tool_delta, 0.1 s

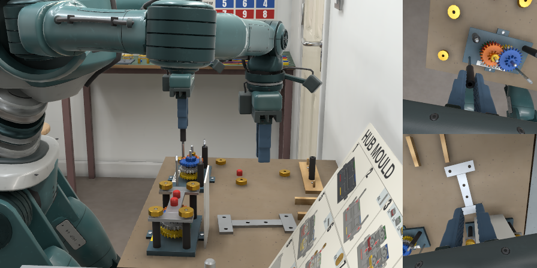R 111 335 1009, 0 100 0, 2 0 -100, 20. L -45 363 1328, 0 100 0, -8 0 -100, 13. Base. Camera 485, 0 28 96, 100 1 0

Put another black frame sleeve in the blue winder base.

R500500500 L500500509500500500488 B500500500
